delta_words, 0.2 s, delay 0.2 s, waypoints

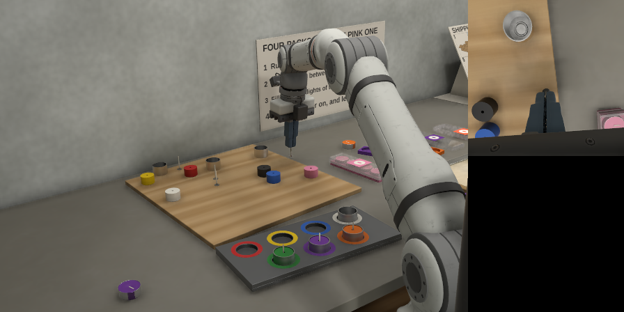R 122 457 1326, -6 99 9, 85 0 53, 1. Base. Camera 529, -2 35 94, 100 6 0

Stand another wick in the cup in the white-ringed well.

R right 7 up 37 near 31 tipaway 0 open 3 B500500500
